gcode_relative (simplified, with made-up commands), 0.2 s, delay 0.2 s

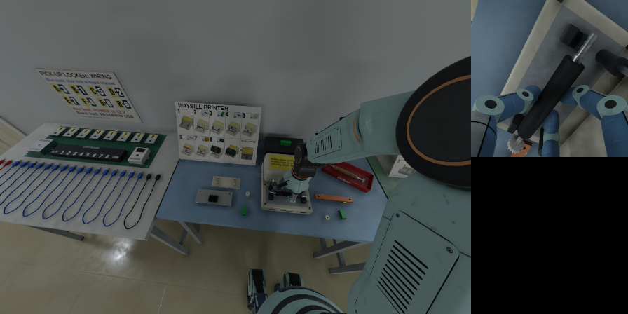R 367 21 79, 0 0 -100, 100 -1 0, 22, tips 0 -19 149, 16 11 146, -15 11 146. Base. Camera 50 217 692, 63 6 -78, 9 -100 0

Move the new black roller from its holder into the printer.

G91 G1 X-1.9 Y-1.2 Z-4.4 A-2.5 B0.3 C-0.5 S7.3
